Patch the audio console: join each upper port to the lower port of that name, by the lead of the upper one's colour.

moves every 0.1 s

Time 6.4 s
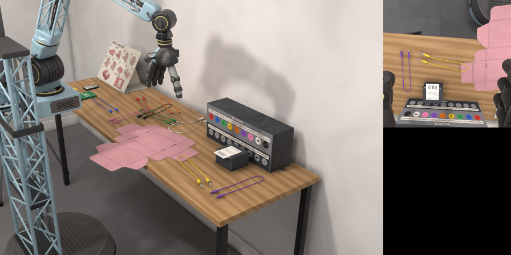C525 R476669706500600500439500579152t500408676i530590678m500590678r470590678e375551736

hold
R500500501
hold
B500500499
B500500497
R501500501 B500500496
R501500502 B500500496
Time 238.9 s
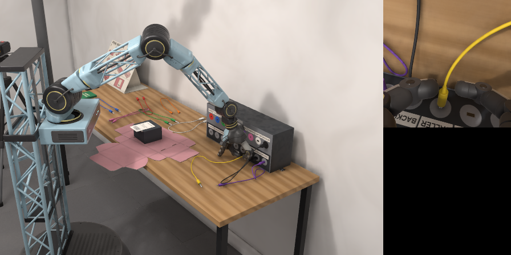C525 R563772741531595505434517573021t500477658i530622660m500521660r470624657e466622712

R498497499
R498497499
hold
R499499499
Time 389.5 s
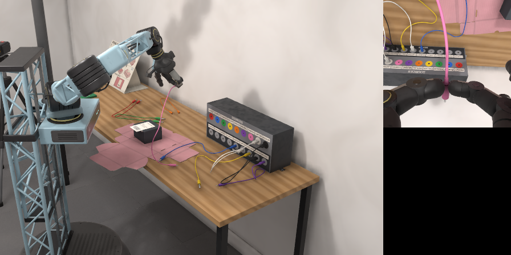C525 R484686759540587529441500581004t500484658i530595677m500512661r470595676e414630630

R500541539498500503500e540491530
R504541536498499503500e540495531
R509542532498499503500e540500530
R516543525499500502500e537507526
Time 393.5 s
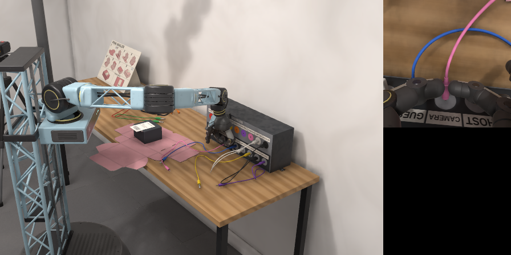C525 R544769773516598511436502577004t500484659i530595677m500511661r470595676e471669673

R502501501
R502501502
hold
R502499502
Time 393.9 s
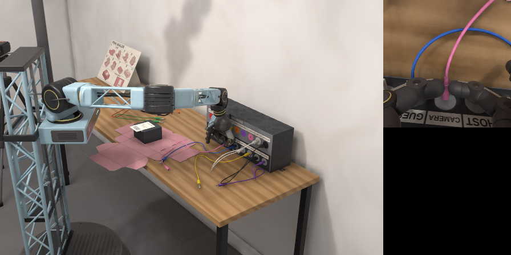C525 R544769773516598511436502577004t500484659i530595677m500511661r470595676e471669673

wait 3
R502500501
R501500501t500513491m500480487
Rt500505497m500492496
R501500500t500499500m500500501
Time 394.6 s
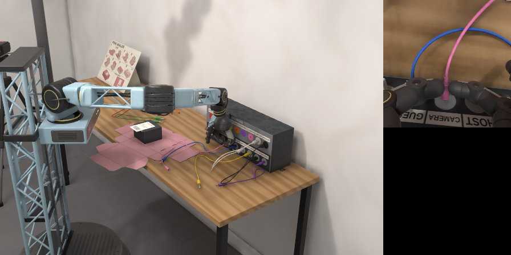C525 R544769773516598511436502577004t500484659i530595677m500511661r470595676e471669673

Rm500501500
R500500500t500498500
Rm500502499
Rt500496500m500504500
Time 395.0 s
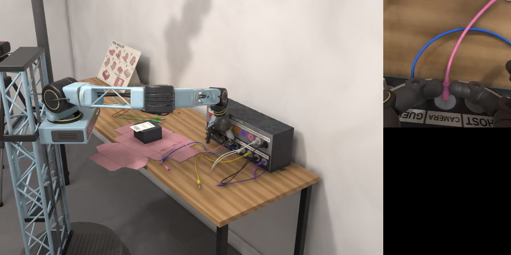C525 R544769773516598511436502576007t500483659i530595677m500513660r470594676e471669673

R498502499498499496500t500494500i500510495m500507500r500509496
R495505499496498491500t500494500i500517491m500508500r500516491
R493506498494497489500i500521487r500526483e498489500
R494505498495497490500t500498499i500519487r500519487
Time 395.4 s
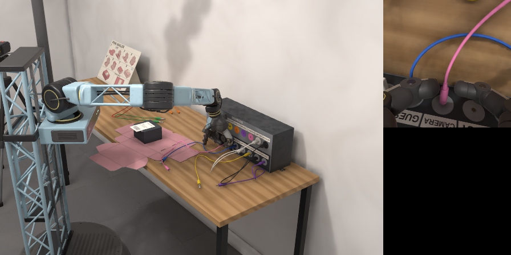C525 R543771773526596507434512574019t500477659i530609669m500520660r470609668e471665673

Rr500514490
R499500500499500498500i500509493
Rr500504497
Ri500503497m500499499r500502498
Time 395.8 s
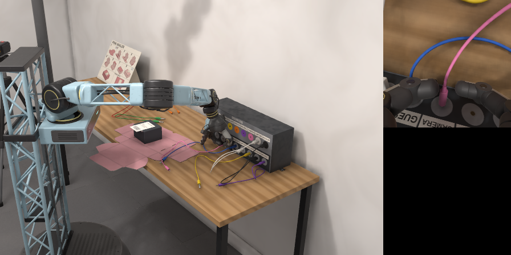C525 R542771772530595505434517573021t500477657i530623659m500521661r470623658e471664673

Rt500502500m500498499
R500500499t500505501m500495500r500501499
Rt500505500
Rt500504500m500495500
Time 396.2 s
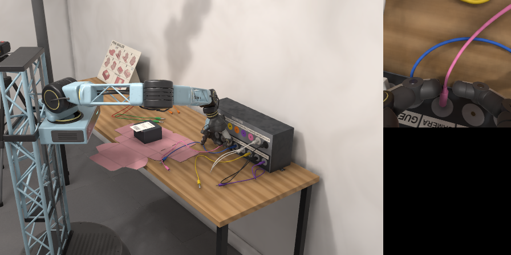C525 R542771772530595505434517573014t500480658i530621660m500517660r470625657e470664673

Rt500504500m500495500
Rm500495500
Rt500503500m500495500
Rt500504500m500495500
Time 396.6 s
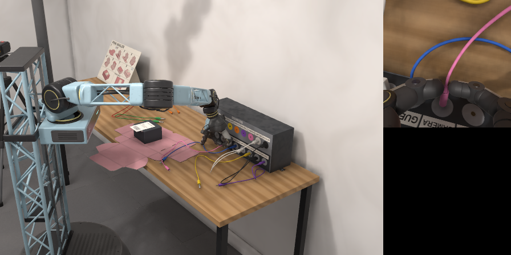C525 R542771772530595505434517573004t500484658i530621660m500511660r470625657e470664673

Rt500504500m500495500
Rt500500499m500499500
Rt500507496i500501499m500488493r500496503
Rt500514490i500498502m500477484r500493506
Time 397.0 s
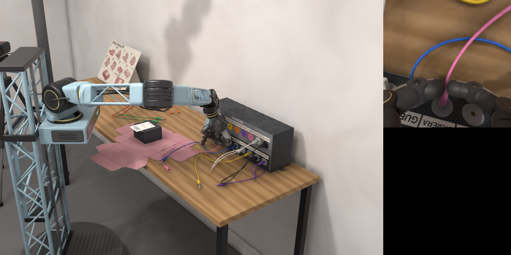C525 R542771772530595505434517573000t500485658i530621661m500509660r470623658e470664673

Rt500520487i500494505m500470477r500493506
Ri500492506r500492506
R500500500t500517490i500492506m500475482r500492506
Rt500514491m500478485r500492506
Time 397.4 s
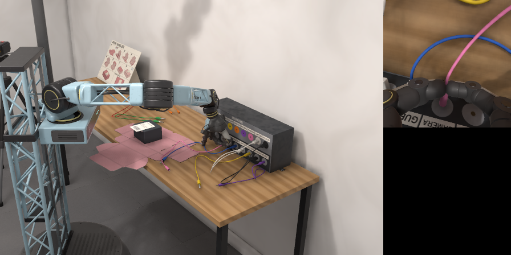C525 R542771772530595505434517573000t500487657i530614666m500507659r470614666e470664673

Rt500512493i500495504m500481488r500492505
Rt500510494i500496503m500484490r500492505
Rt500508496i500498501m500487493r500495503
Rt500506497i500501499m500490495r500500501
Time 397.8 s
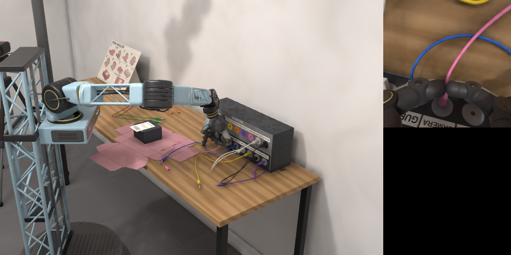C525 R542771772530595505434517573000t500487658i530613667m500508660r470606671e470664673

R501501501t500504498i500503498m500494497r500504497
R502501503i500501499m500495497r500507495
R503500505t500504498i500502499r500507495
R505501506i500502498r500507495
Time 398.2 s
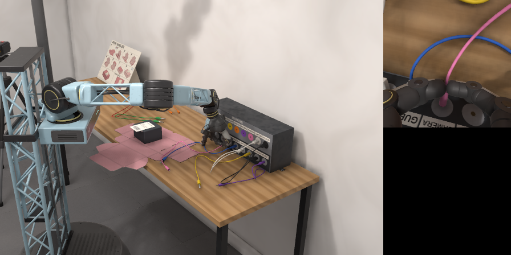C525 R542771772530595505434517574000t500486658i530616665m500509660r470613666e471664674

R506501507
R508500508r500503498
R509500510500499499500
R509499511
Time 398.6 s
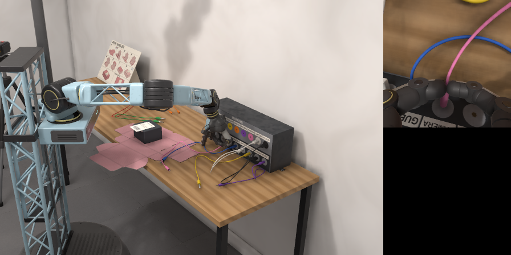C525 R542772772530595505435517574000t500487657i530617663m500509660r470617663e471664674

R510499512
R510500512
hold
hold
R509499512
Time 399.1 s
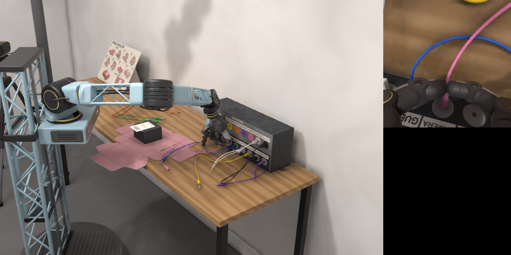C525 R543772772530595505435517574000t500487657i530617663m500509660r470617663e471664675

R507499511
R505498509
R504498507
R505498507
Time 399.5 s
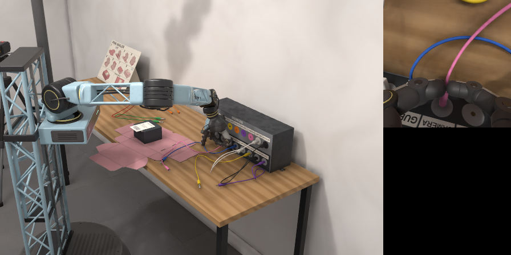C525 R542771772530595505434517574000t500486657i530617663m500509660r470617663e471664674

R507498508e503504505
R508498510
R510499511
R510499511
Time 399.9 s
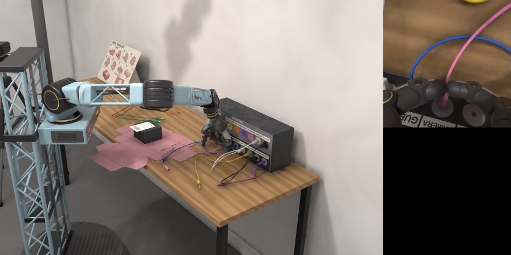C525 R542771772530595504435517574000t500487657i530617663m500509660r470617663e471664674

R510499512
hold
R510499511
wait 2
R508499510
R505498508
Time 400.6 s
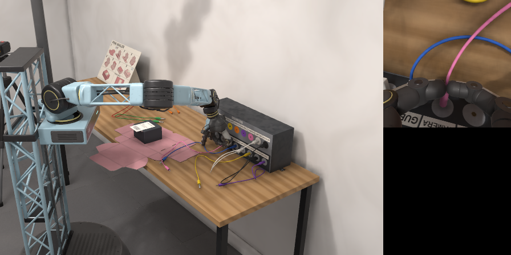C525 R542771772530595505435517574000t500487657i530617663m500509660r470617663e471664674

R502498505t500501500i500502499m500498499r500502498
R499498503t500495500i500505496m500506500r500505495
R499499502t500491500i500506495m500511500r500507494
Rt500491500i500504496m500512500r500506495
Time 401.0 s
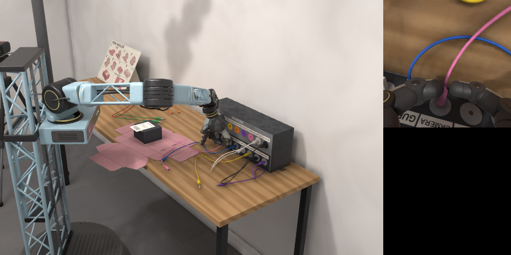C525 R542771773531595505434517573010t500482657i530620661m500515660r470622659e471663674

R501499500t500491501i500505496m500508500r500504497
Rm500503500
R499499498t500499500
R498498499
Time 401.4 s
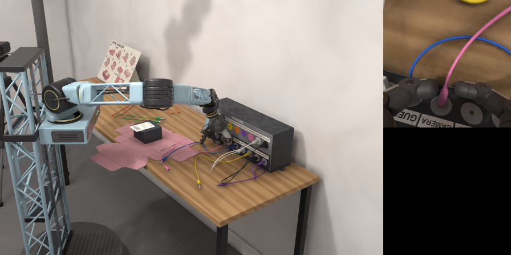C525 R542771772531595505434517573021t500476658i530625657m500521660r470625657e470663674

R498497499
R497496500e499502497
Re500502499
hold
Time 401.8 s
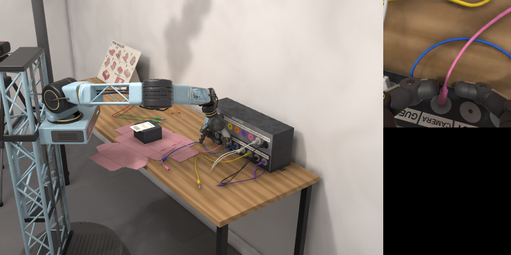C525 R541770772531595505434517573020t500477658i530625657m500521660r470625657e470663673

hold
hold
R501501500
hold
R502502500
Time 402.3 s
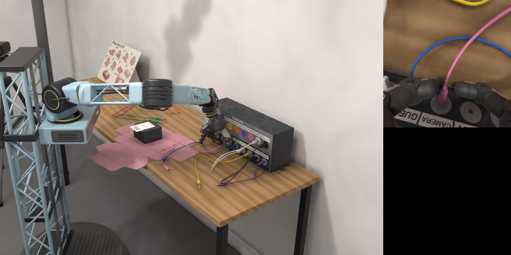C525 R541770772531595505434517573020t500477658i530625657m500521660r470625657e470663673

R502503500
R502503500
R502503500
R501501500
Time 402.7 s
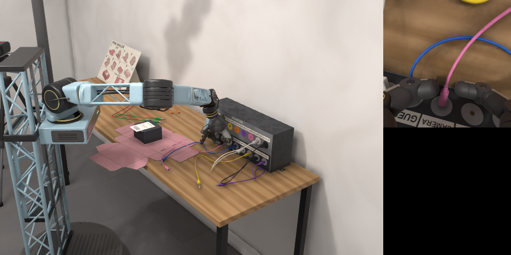C525 R542771772531595505434517573020t500477658i530625657m500521660r470625657e470664674

hold
hold
Rt500504500m500497500
Rt500505500m500495500
R500501500t500505500
